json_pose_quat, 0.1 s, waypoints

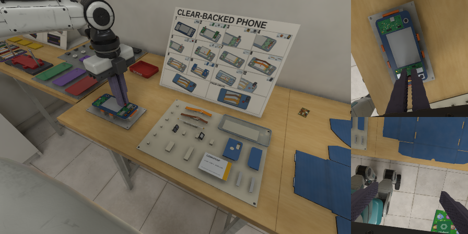R 279 -304 1199, 0 0 -100, 0 -100 0, 128. L 441 397 916, 0 0 -100, 99 -16 0, 8. Base. Head 28 46. Camera 141 38 1286, 61 33 -72, 47 -88 0
{"right": {"position": [0.279, -0.304, 1.199], "rotation": [0.000, -1.000, 0.000, 0.000], "gripper": 0.128}, "left": {"position": [0.441, 0.397, 0.916], "rotation": [0.001, -0.761, -0.649, 0.000], "gripper": 0.008}, "base": [0.000, 0.000, 0.000], "head": [0.489, 0.801]}

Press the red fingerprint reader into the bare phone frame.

{"right": {"position": [0.279, -0.305, 1.200]}, "left": {"position": [0.441, 0.398, 0.908], "rotation": [0.000, -0.713, -0.702, 0.001], "gripper": 0.000}, "head": [0.479, 0.796]}
